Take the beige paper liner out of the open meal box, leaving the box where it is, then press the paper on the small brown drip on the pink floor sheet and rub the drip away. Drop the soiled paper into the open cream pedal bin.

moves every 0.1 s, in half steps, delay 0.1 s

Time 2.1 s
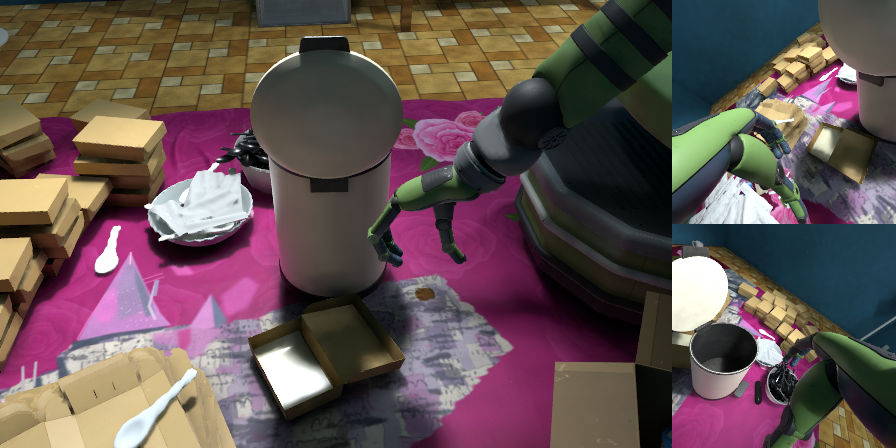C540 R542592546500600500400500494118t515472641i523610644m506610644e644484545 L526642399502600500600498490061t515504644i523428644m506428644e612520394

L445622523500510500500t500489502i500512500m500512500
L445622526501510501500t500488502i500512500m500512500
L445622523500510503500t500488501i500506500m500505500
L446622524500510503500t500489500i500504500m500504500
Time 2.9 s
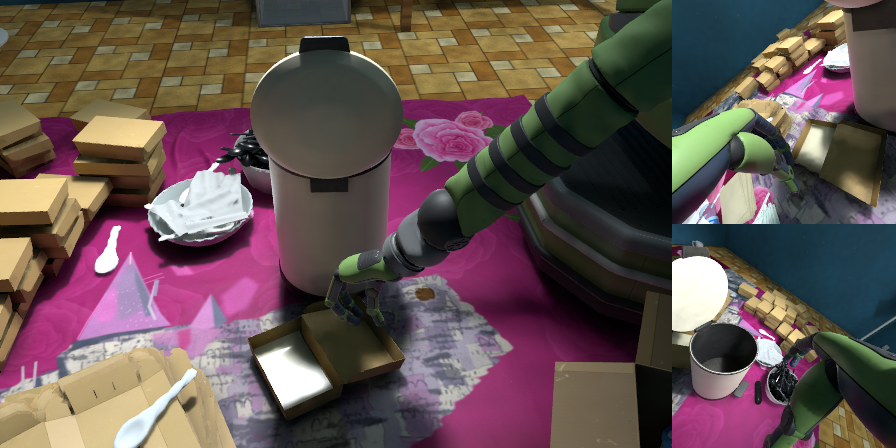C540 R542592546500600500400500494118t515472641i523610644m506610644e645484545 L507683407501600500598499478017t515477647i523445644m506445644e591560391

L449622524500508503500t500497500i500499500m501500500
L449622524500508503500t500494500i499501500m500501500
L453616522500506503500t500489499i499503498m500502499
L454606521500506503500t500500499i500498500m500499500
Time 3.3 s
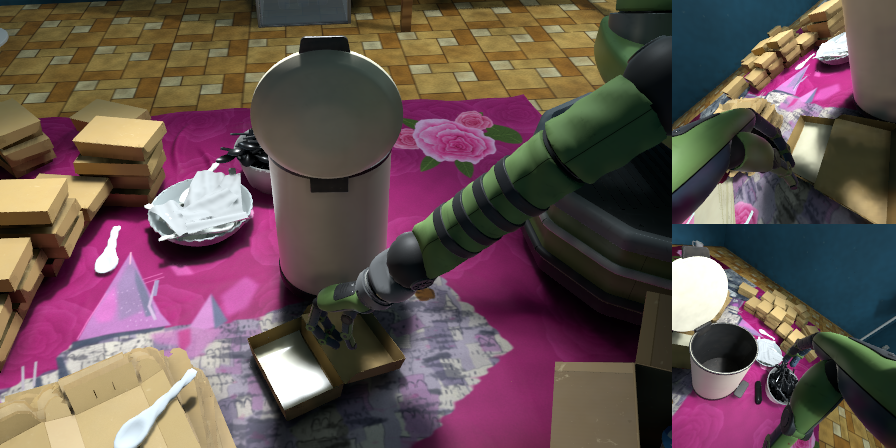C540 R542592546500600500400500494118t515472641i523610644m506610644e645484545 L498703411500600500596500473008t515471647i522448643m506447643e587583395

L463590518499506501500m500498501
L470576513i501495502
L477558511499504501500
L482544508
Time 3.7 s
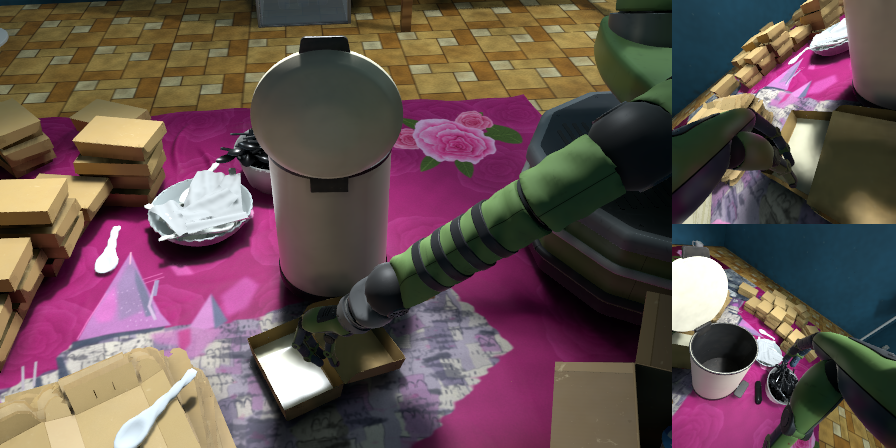C540 R542592546500600500400500494118t515472641i523610644m506610644e645484545 L492718414500600500596500471009t515470646i523446643m506446644e586602400

hold
L494514500
L497506500
hold
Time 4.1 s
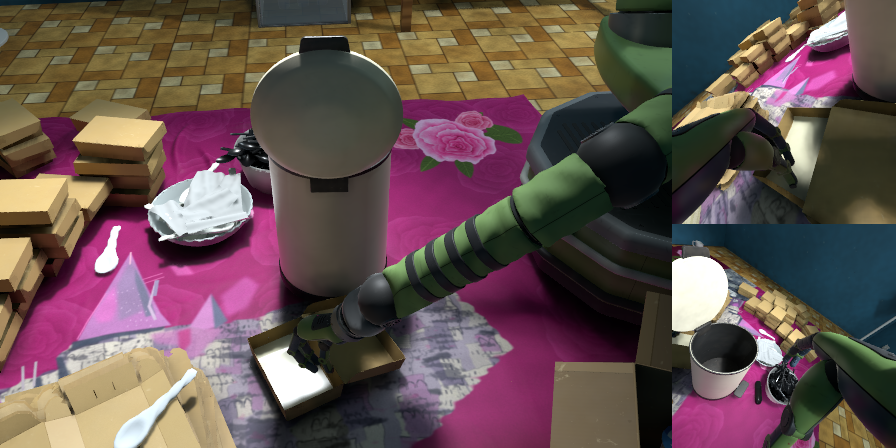C540 R542592546500600500400500494118t515472641i523610644m506610644e645484545 L491722415499600500595501470010t515471646i523446644m506446644e586606402

hold
hold
hold
hold
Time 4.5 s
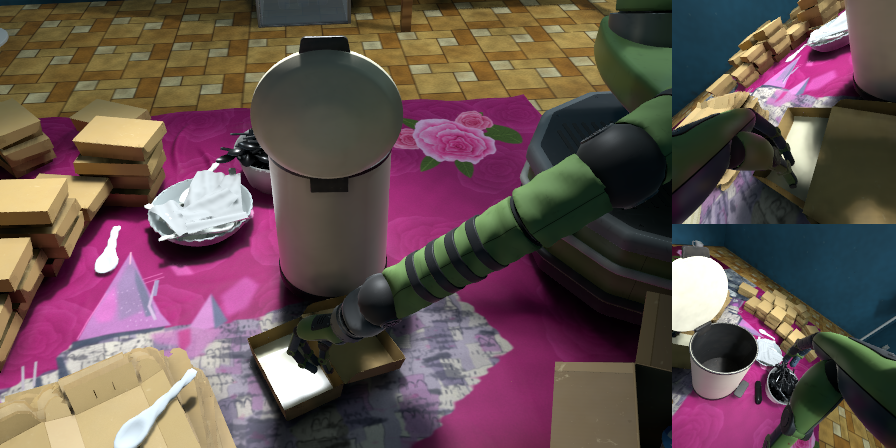C540 R542592546500600500400500494118t515472641i523610644m506610644e645484545 L491722415499600500595501470010t515471646i523446644m506446644e586606402

L499506499
hold
hold
hold
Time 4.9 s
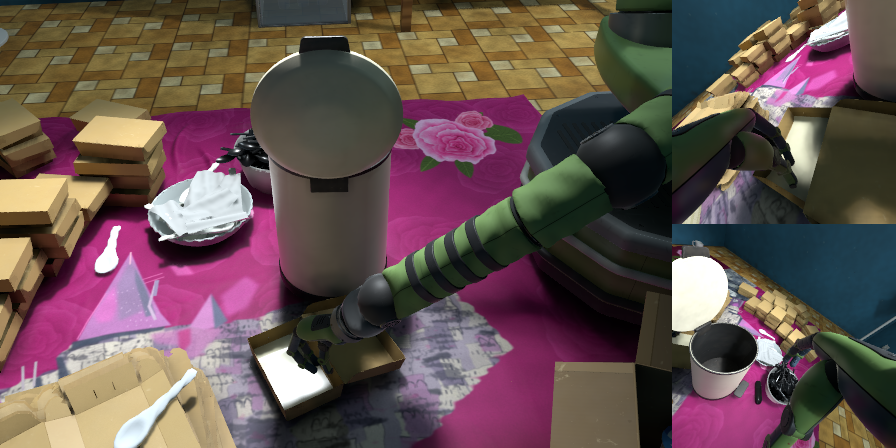C540 R542592546500600500400500494118t515472641i523610644m506610644e645484545 L490722415499600500595501470010t515471646i523446644m506446644e586607402

Lt502488500i500491500m500490500
Lt504471497i498491500m500491499
Li498484503m499488501
L499504501i498482503m500483505
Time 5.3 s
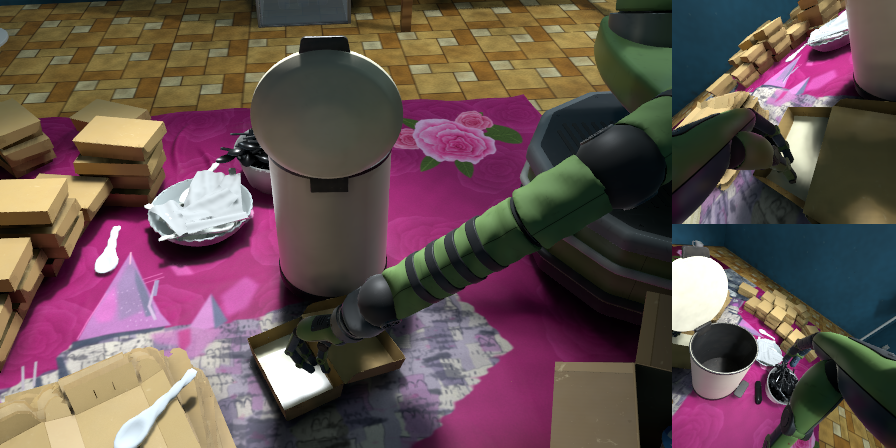C540 R542592546500600500400500494118t515472641i523610644m506610644e645484545 L490722415499600500595501470000t518452645i522437644m506438643e586607402

Li500482503m500483505
Li501482501m500484502
Li501482500m500487500
Li501482499m500487499
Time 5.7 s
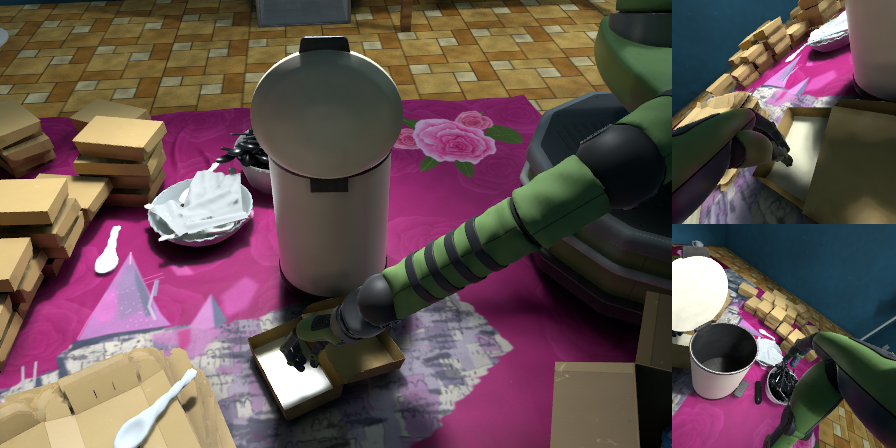C540 R542592546500600500400500494118t515472641i523610644m506610644e645484545 L490722415499600500595501470011t519442643i522414647m506418648e586607402

Li501483498m500487499
Li501485497m500487498
Lm500487498
Lm500487497
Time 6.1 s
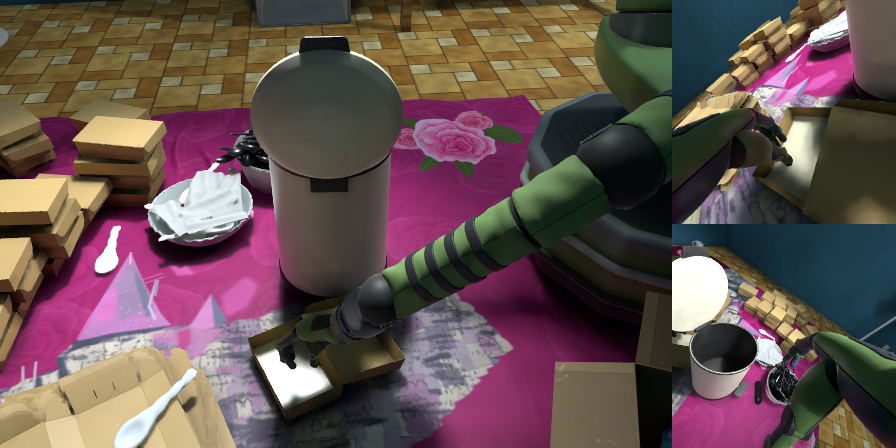C540 R542592546500600500400500494118t515472641i523610644m506610644e645484545 L490722415499600500595501470030t520442643i523393645m506401646e586607402

Lm500491498
L500506500
L499514501501496501500
L497528503501494501500
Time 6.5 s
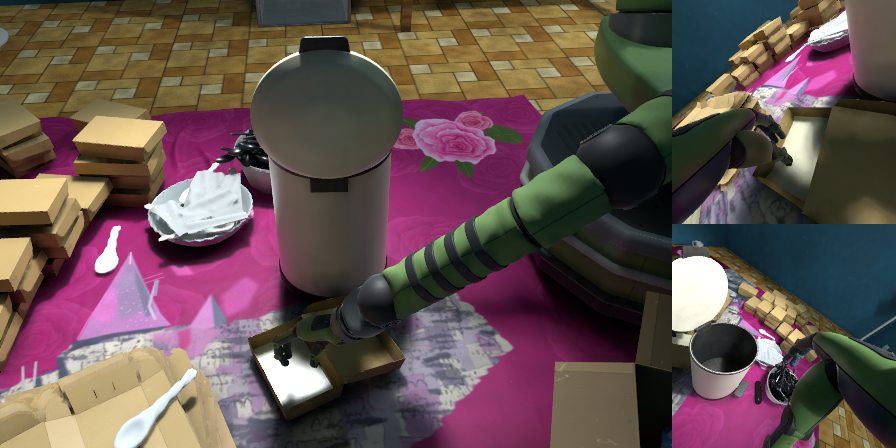C540 R542592546500600500400500494118t515472641i523610644m506610644e645484545 L490723415499600500595501470036t520442643i523390644m506390644e586607402

L497544503501494501500
L499556501
L500564500
L499564499
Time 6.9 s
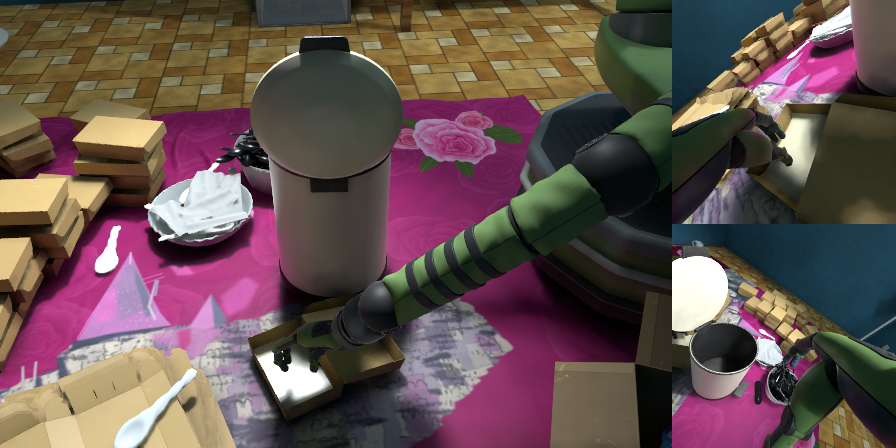C540 R542592546500600500400500494118t515472641i523610644m506610644e645484545 L490729415498600501596502473036t520442643i523390644m506390644e588616406

L499560499
L499552499
L497542500
L497534500
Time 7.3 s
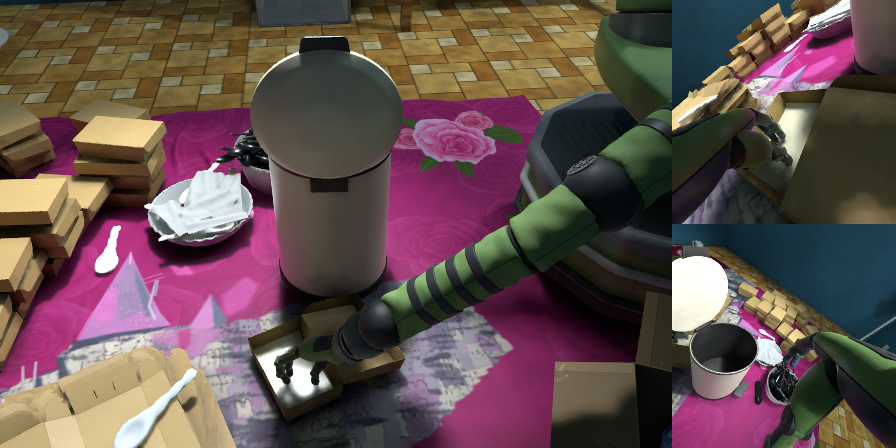C540 R542592546500600500400500494118t515472641i523610644m506610644e644484545 L490738415498600501596502473037t520442643i523390644m506390644e590627414

L501530501t500498500
L507522501
L509514502
L506510503
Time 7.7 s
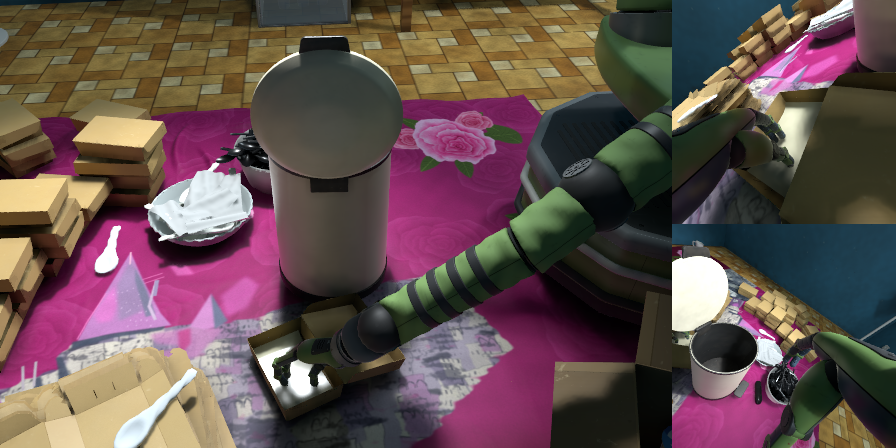C540 R542592546500600500400500494118t515472641i523610644m506610644e644484545 L490738415497600502596503473038t521443643i523390644m506390644e590628414

L503508503t499497500
R499502499 Lt500497499
Lt501493498
Lt502489496
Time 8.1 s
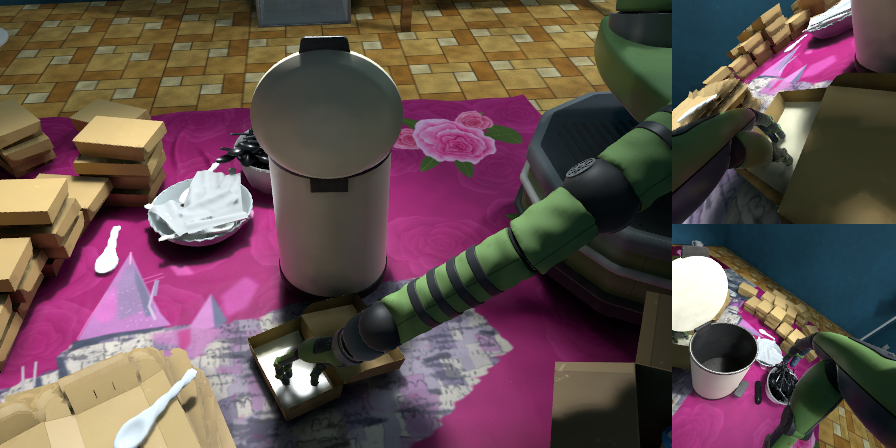C540 R541592546500600500400500494118t515472641i523610644m506610644e644484545 L490737415498600501596503473035t520441643i523390644m506390644e590626413

Lt502489496
Lt500499499
L500508500t499507502
Lt498509503
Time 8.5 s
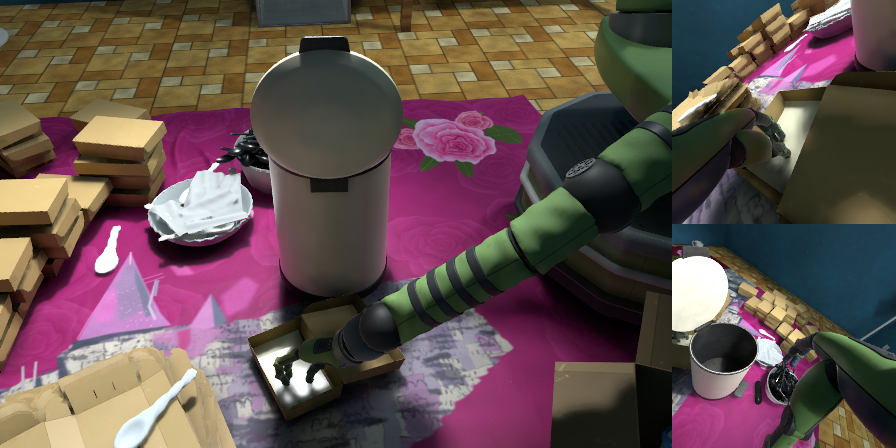C540 R542592546500600500400500494118t515472641i523610644m506610644e644484545 L490738415497600501596503473027t522433640i523390644m506390644e590627413

Lt499506502
Lt499503501
Lt499505502
Lt499508503
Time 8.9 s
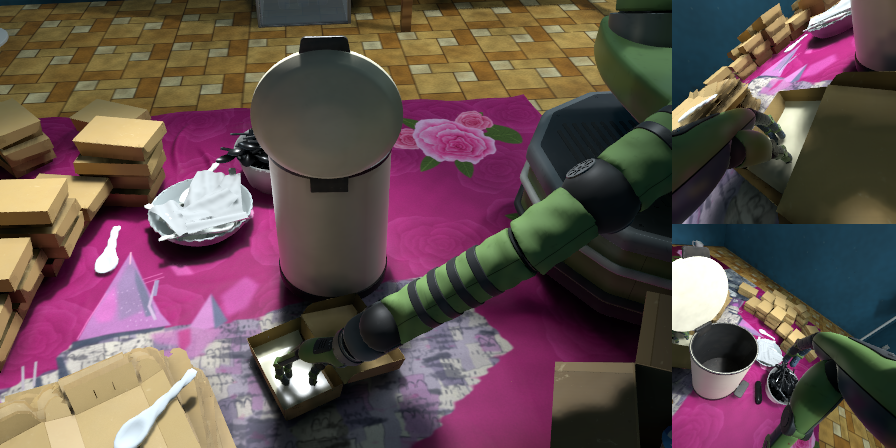C540 R542592545500600500400500494118t515472641i523610644m506610644e645484545 L490738415497600501596503473033t520438642i523390644m506390644e590627413

L501510501t498510503
L501512501499500499500t498511503
Lt498510502
L499504499500500500500t499505501
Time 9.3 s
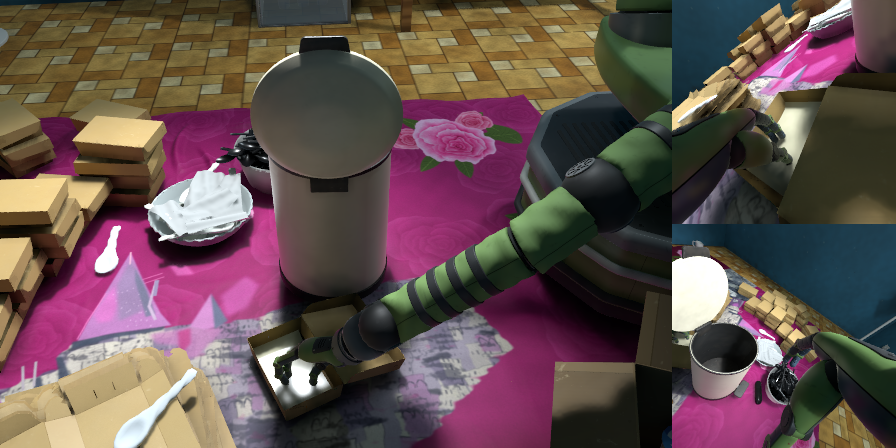C540 R542592546500600500400500494118t515472641i523610644m506610644e644484545 L490737415497600501596503473036t520441644i523390644m506390644e590626413

Lt500501499
Lt501496498
Lt501493497
L497504500t501498500
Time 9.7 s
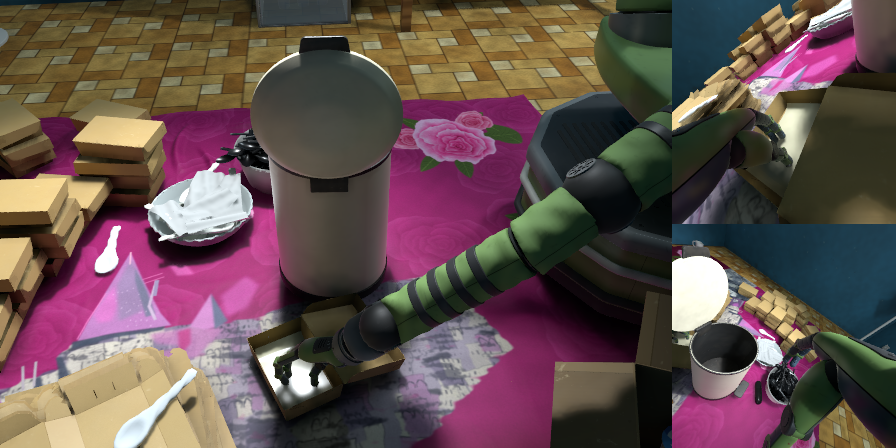C540 R542592545500600500400500494118t515472641i523610644m506610644e645484545 L490738415497600501596503473036t520441642i523390644m506390644e590626413

Lt500501501
L497506500t500503502
L499510499
L499514499
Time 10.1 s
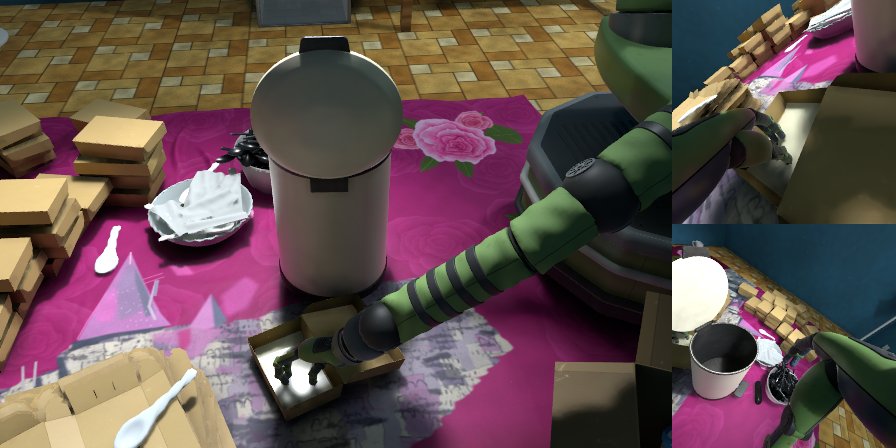C540 R542592545500600500400500494118t515472641i523610644m506610644e645484545 L490738415497600501596503473035t520440643i523390644m506390644e590627413

L500516500t499502500
hold
L501514501
Lt499500500
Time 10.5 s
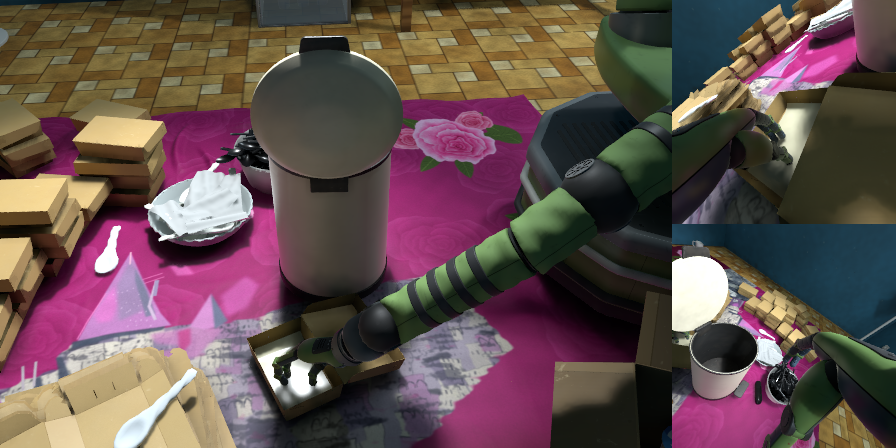C540 R542592546500600500400500494118t515472641i523610644m506610644e644484545 L489738415497600501596504473035t520441643i523390644m506390644e590628414

hold
L500510500t499501501
Lt499502501
Lt499503501
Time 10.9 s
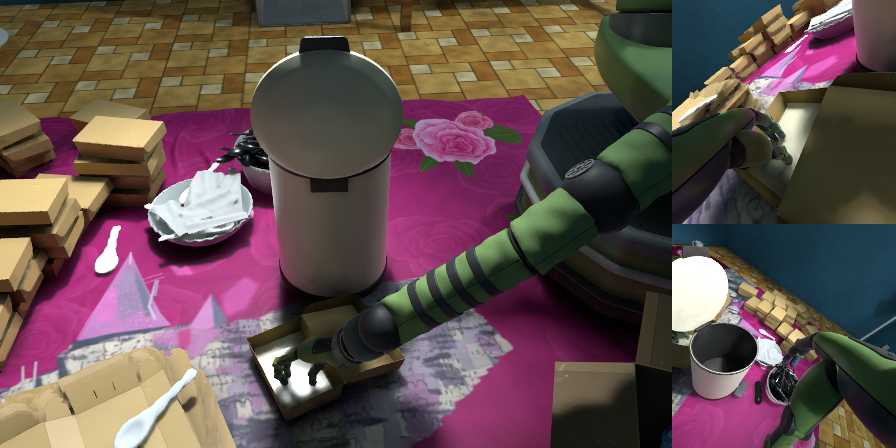C540 R542592546500600500400500494118t515472641i523610644m506610644e644484545 L489738415497600501596504473035t520441643i523390644m506390644e590627414

Lt499502501
Lt499500500
Lt500499500
L500512500498500496500t500496499
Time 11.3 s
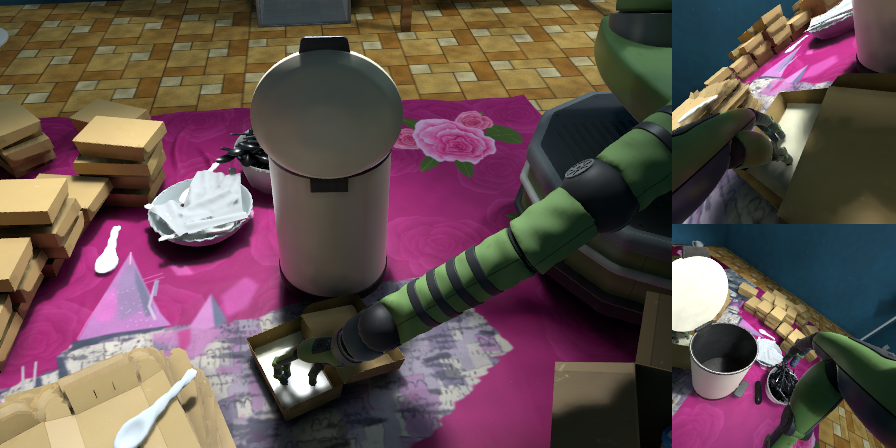C540 R542592545500600500400500494118t515472641i523610644m506610644e644484545 L489738415497600501596504473036t520441643i523390644m506390644e590627414

L500512500497500489500t501495498
L499512501497500489500t501493498
Lt501494498
Lt499503501m500499501
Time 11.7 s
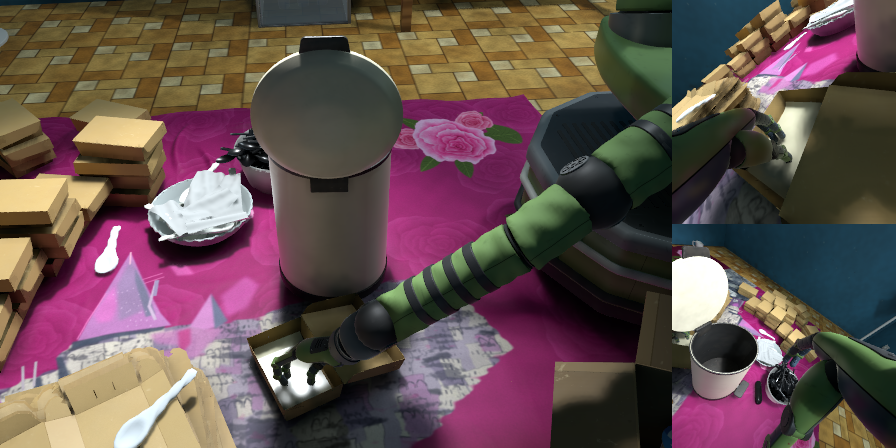C540 R542592546500600500400500494118t515472641i523610644m506610644e644484545 L489737415500600500596500473030t521435641i523390644m506390643e589629419

Lt499506502
Lt499506502m499498502
Lm499497503
hold
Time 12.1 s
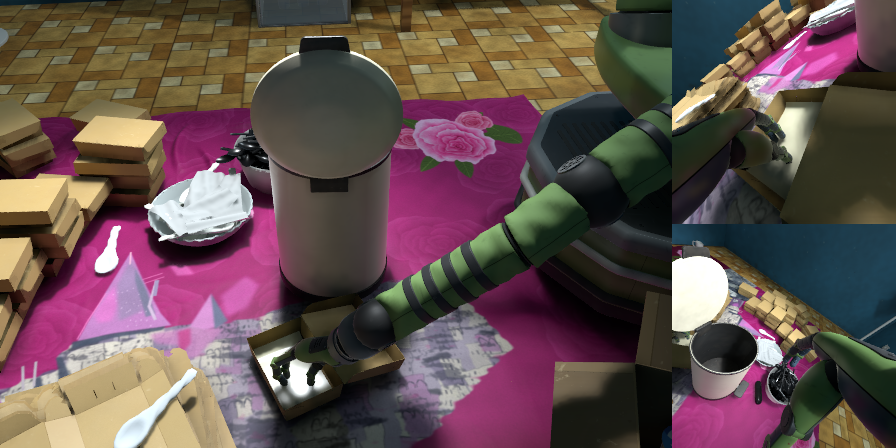C540 R542592545500600500400500494118t515472641i523610644m506610644e644484545 L489737415499600500596501473034t520440643i523390644m506391643e589629419

L504514501498500493500m498496502
Lt500501500m497494501
Lm497493499
Lm497491498
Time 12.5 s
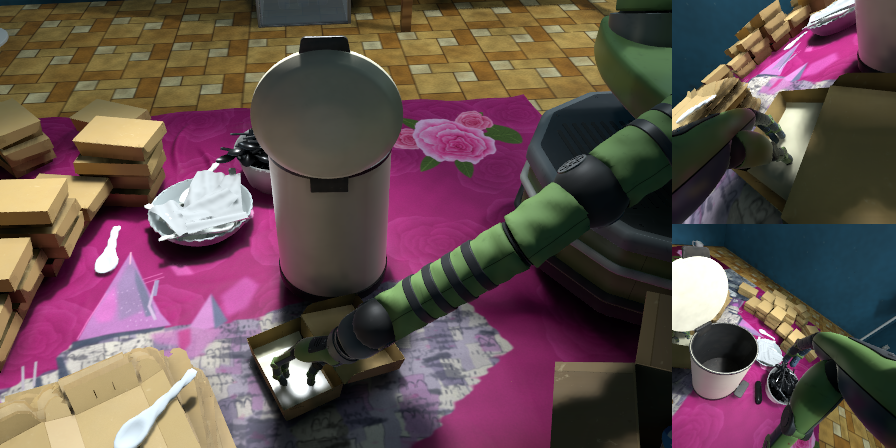C540 R542592546500600500400500494118t515472641i523610644m506610644e644484545 L489737415499600500596501473035t520441643i523390644m506391645e589629419

Lm497491498
L504514501500500494500
L504512501501500499500m499493499
L504510501501500501500m500495500
